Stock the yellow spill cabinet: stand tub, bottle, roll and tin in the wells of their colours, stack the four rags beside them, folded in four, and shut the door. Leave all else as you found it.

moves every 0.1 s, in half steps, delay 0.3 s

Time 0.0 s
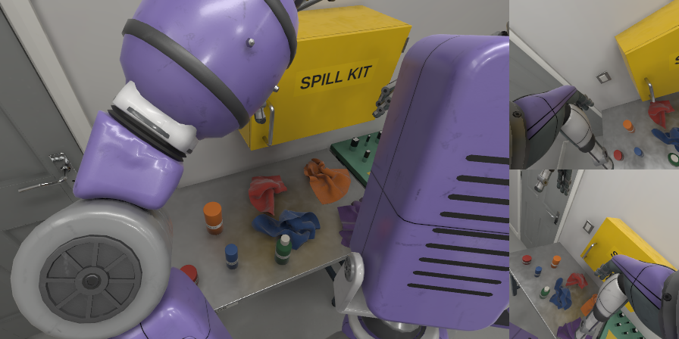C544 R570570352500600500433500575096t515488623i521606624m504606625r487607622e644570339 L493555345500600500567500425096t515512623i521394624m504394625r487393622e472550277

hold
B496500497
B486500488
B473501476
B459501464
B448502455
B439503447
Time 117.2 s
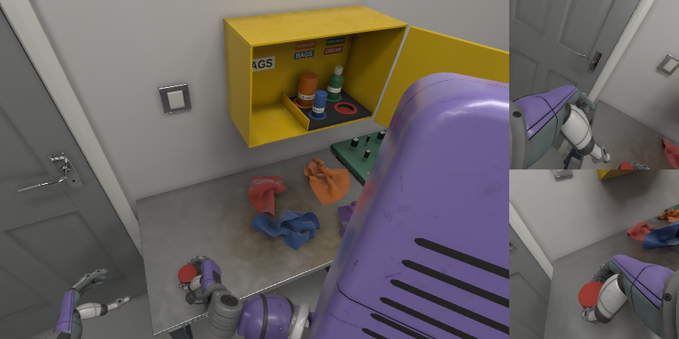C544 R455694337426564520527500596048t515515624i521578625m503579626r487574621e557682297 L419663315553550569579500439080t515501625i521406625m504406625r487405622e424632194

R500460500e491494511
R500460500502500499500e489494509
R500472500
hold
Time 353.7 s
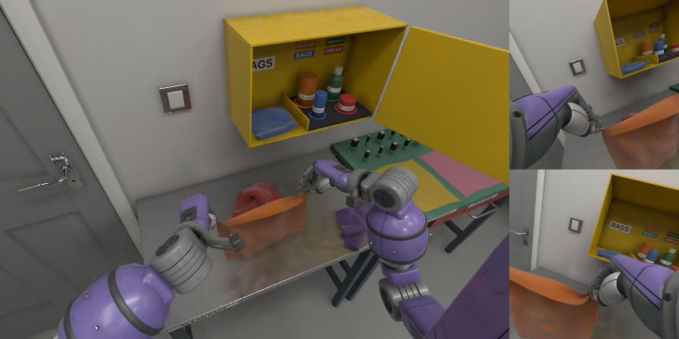C544 R531631364457589514464469588000t513548623i521556626m504556625r488549619e586661309 L474631341521589540536531412000t512456624i521452625m505451624r487453622e420619250

B505530500
B504527500
B503523500
B502518499
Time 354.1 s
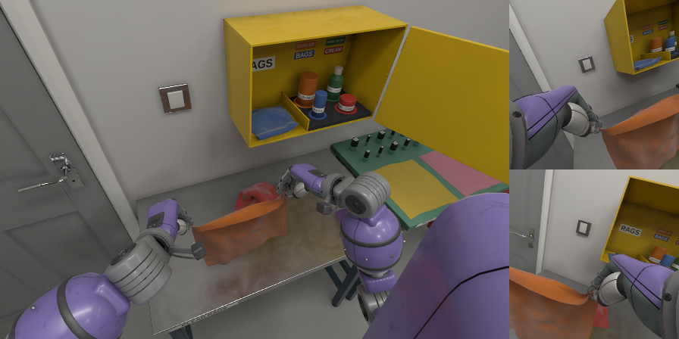C544 R517631361457589514464469588000t513548623i521556626m504556625r488549619e573661306 L461631337521589540536531412000t512456624i521452625m505451625r487453622e406619247

B502512499
B501506500
hold
hold
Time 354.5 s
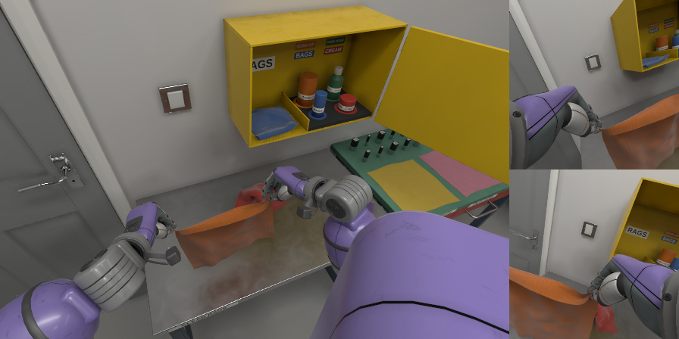C544 R510631358458589514464469588000t513548623i521556626m504556625r488549619e565661304 L453631335521589540536531412000t512456624i521452625m505451625r487453622e399619245

hold
hold
hold
hold
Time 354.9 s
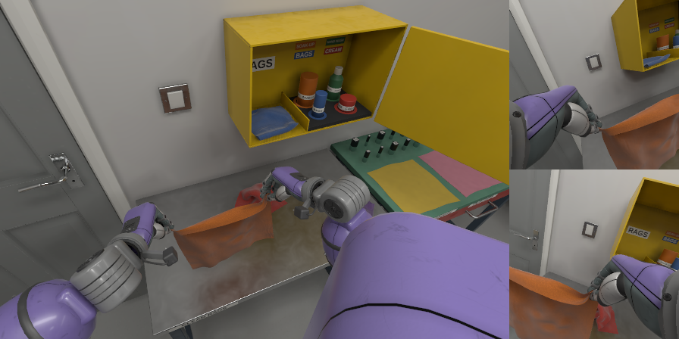C544 R510631359457589514464469588000t513548623i521556626m504556625r488549619e565661304 L453631335521589540536531412000t512456624i521452625m505451625r487453622e398619245

hold
hold
hold
hold
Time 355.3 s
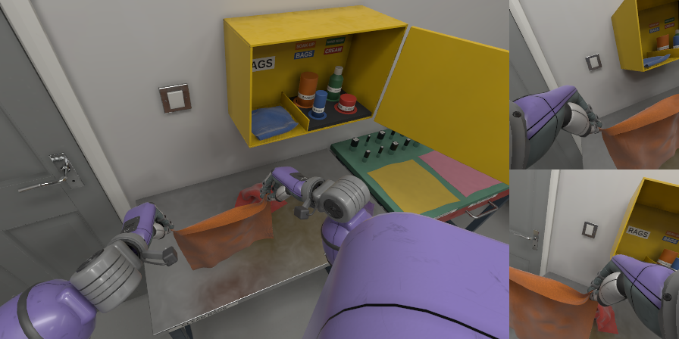C544 R510631359457589514464469588000t513548623i521556626m504556625r488549619e565661304 L453631335521589540536531412000t512456624i521452625m505451625r487453622e398619245

R478508517503500501500 L478506517503500501500
R459516535504500502500 L457510533504500502500
R445522544504500502500 L445514544504498502500
R445522544507500503500 L445514544506500501500
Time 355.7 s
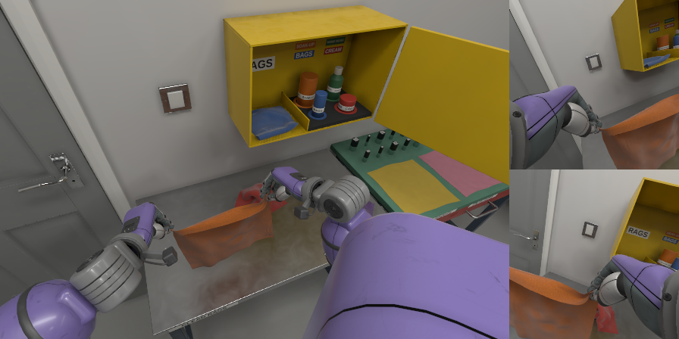C544 R509632360457589515464468588000t513548623i521556626m504556625r488549619e564661304 L452631337521589541535532412000t512456624i521452625m505451625r487453622e398620245

R447520543507500503500 L447514543506500501500
R448518545507500503500 L446512541507498503500
R448518545507500503500 L447512543507498503500e501502502
R446522546 L445514544507500503500e502500503
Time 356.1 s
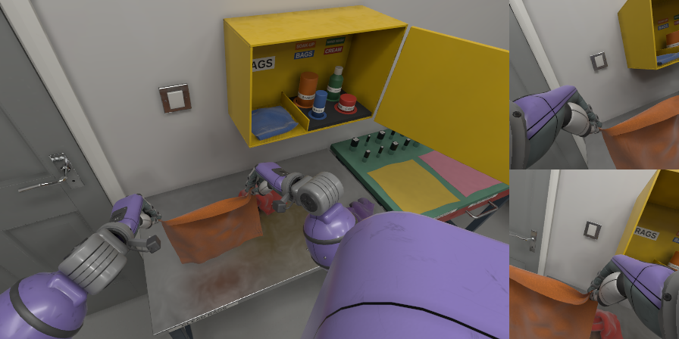C544 R497636369456588517464465586000t513548623i521556626m504556625r488549619e558661304 L440634346519588543535535413000t512456624i521452625m505451625r487453622e398622243

R447522543505502504500 L447514543506500501500
R449520542507502503500 L450514541506500501500
R456524535507500503500e483494507 L456516535506498501500
R464524529e498490508 L463518527
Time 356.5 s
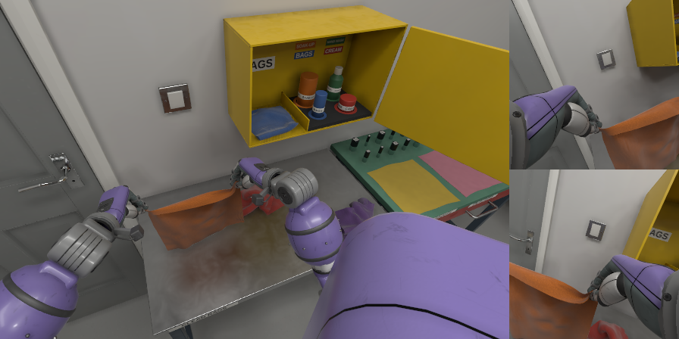C544 R487640378455587520465462585000t513548623i521556625m504556624r488549619e551659305 L429637355518587547535539415000t512456624i521452625m505451625r487453622e399622244

R476528518e505496504 L475524517
R487528509 L487526506500500500500
R498532494497500499500 L497532492497500499500
R505530479494500499500 L505528482496500498500
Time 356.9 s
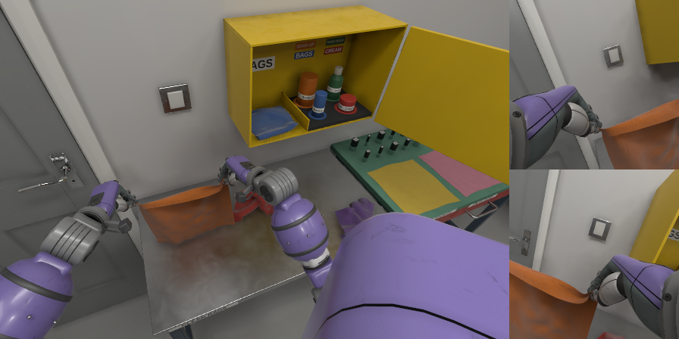C544 R479645384454586523465459584000t513548623i521556625m504556624r488549619e549657307 L422640361517586549535541416000t512456624i521452625m505451625r487453622e400624246

R513526469493500497500 L513526472493500497500
R517526464493500497500 L514526464493500497500
R518524462493500497500 L516524460493498497500
R517526457491500497500 L517526457493500497500
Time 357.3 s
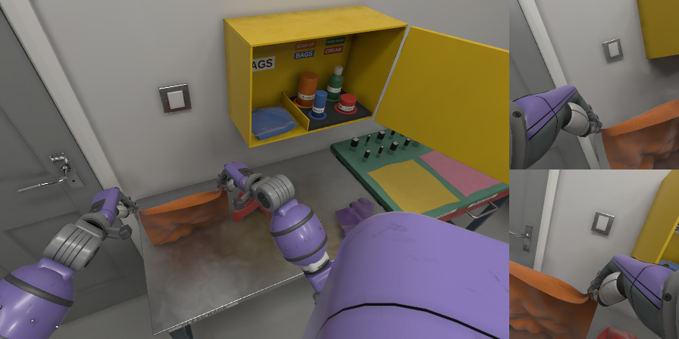C544 R479650382454587521465461585000t513548623i521556625m504556624r488549619e550660305 L422646359518587547535539415000t512456624i521452625m505451625r487453622e399626244

R517524457491500497500 L518522459492500496500e488498475
R518524459492500496500 L518526459491500497500
R516526460492500496500 L518526459491500497500
R516528460492500496500 L516528460491500497500
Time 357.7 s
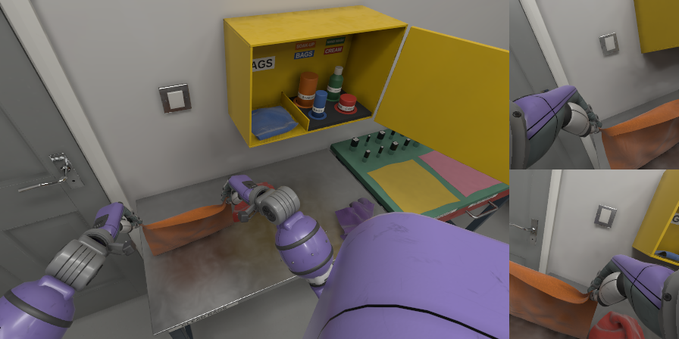C544 R483656372456589516464467587000t513548623i521555625m504556625r488549619e555666300 L426652349520589542536533413000t512456624i521452625m505451625r487453622e397628238

R516532460491500497500 L516530460492500496500
R516532460492500498500 L516532460492500496500
R516530463493500497500 L516530463493500497500
R516530463492500496500 L516530463493500497500
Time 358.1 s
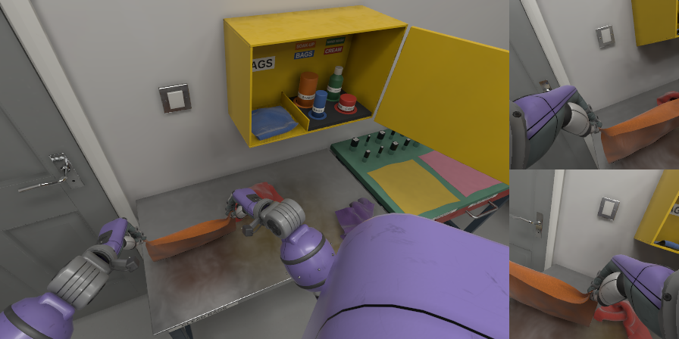C544 R487662364459590511463473589000t513548623i521555625m504556625r488549619e559670295 L430657341522590537537527411000t512456624i521452625m505451625r487453622e395629233

R516530463492500496500 L516530463492500496500
R514532464493500497500 L516532463491500497500
R515532466493500497500 L513532465492500498500
R514532467493498497500 L514534467493502497500
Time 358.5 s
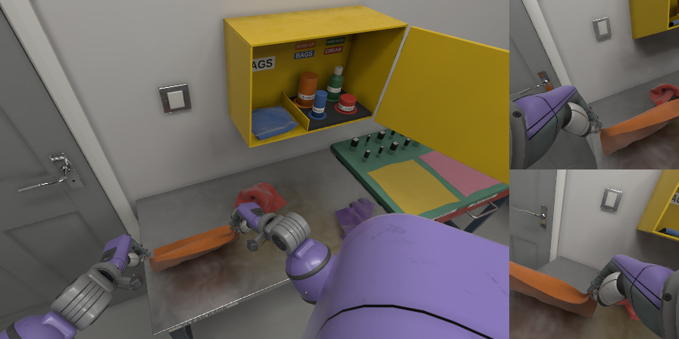C544 R490668356461592506463478590000t513548623i521556625m504556625r488549619e562674289 L433664333524591533538522410000t512456624i521452625m505451625r487453622e394631228

R514532467493498497500 L514532467493500497500
R512532468493500497500 L515532468493500497500
R515532468493500497500 L515532468e498502482
R513530469494500499500 L513532469496500498500
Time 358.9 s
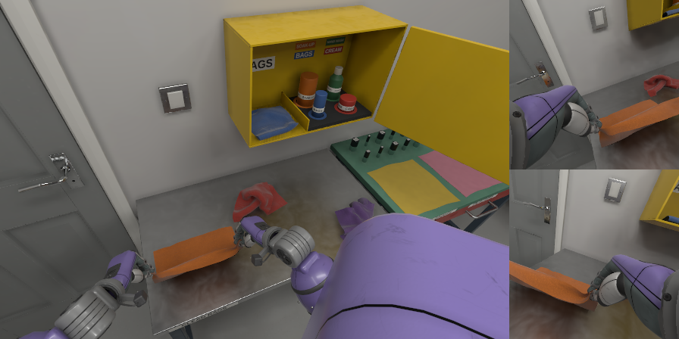C544 R493675349462593502462482591000t513548623i521556625m504556625r488549619e566677283 L436670325525593528538517409000t512455624i521452625m505450625r487453622e394632224

R508520480 L508518480496500498500
hold
R500502500499500498500
hold
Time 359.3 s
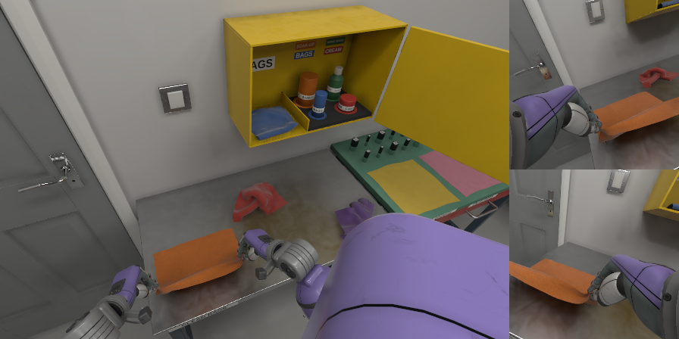C544 R495680343463593499462486591000t513548623i521556625m504556625r488549619e569679278 L438676319527593525538514408000t512455624i521452625m505450625r487453622e394633221

L500500500
hold
hold
hold
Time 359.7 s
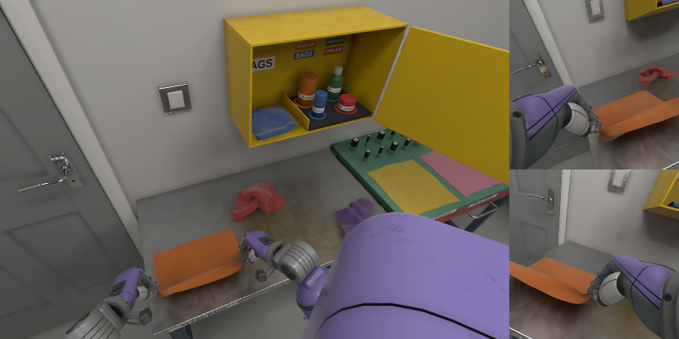C544 R495681343464593499462486592000t513548623i521556626m504556625r488549619e569679278 L438676319527593525538513408000t512455624i521452625m505450625r487453622e394633221

R494498516498500497500 L494498516497500502500
R486496533496500491500 L488498532491498504500
R482496541495502489500 L485498542489498505500
R484500540495502489500 L485502542489498505500
R485504534494500492500 L484504537491500501500
R485508534496500493500 L484508537493500500500
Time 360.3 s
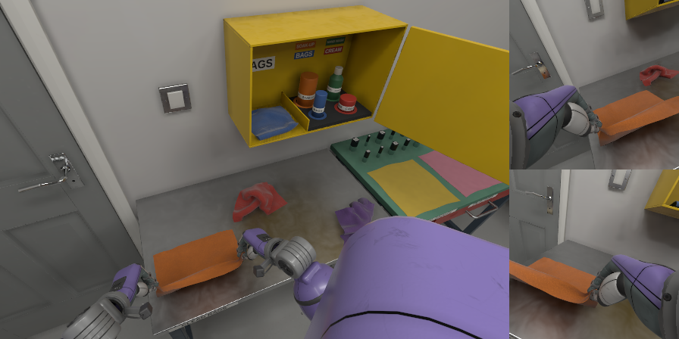C544 R494680347467594497462489592000t513548623i521556626m504556625r488549619e565677284 L437676323525594521538510408000t512455624i521452625m505450625r487453622e395633227

R486512533495500496500 L484514537493500500500
R488514532495500496500 L486518536493500500500
R488516529494500499500 L486518536494500499500
R487518528494500499500 L486520533496498498500
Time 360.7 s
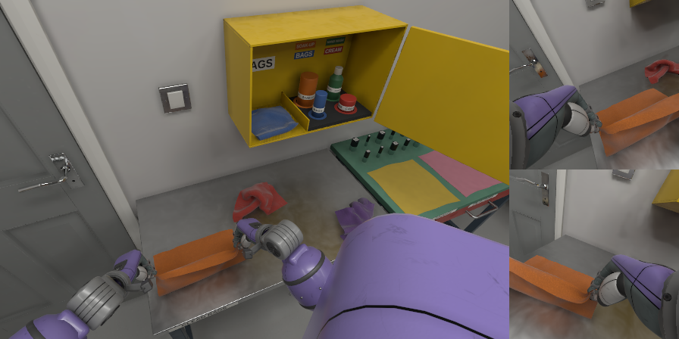C544 R491681353472596494462495592000t513548623i521556626m504556625r488549619e561674289 L434677330524596516538506408000t512455624i521452625m505450625r487453622e396633232

R489520527495500496500 L485524532495498496500e513500530
R489520527495500496500 L487526531493500497500
R489522527494502499500 L485526532494500499500
R490522524494502499500 L488528529494500499500
